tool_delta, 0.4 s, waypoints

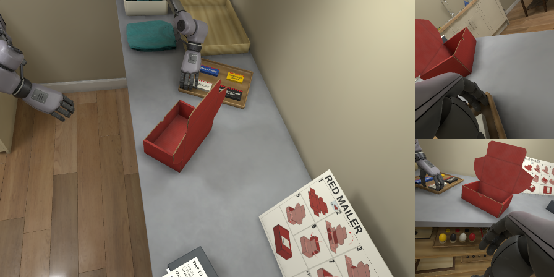R -397 853 721, 9 93 36, 97 0 -25, 39, tips 15 19 125, 23 73 126, 5 74 126, -13 74 121, -34 74 109. L 23 966 1019, 0 100 0, 15 0 99, 63, tips 15 -8 124, 24 -86 126, 5 -86 125, -14 -86 121, -36 -87 110. Base. Camera 986, 10 80 59, 99 -12 0

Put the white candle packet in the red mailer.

R500500500500500500501t500500500i500500500m500500500r500500500l500500500 L450498500500500513501t500500500i500500500m500499500r500500500l500500500 B500500500
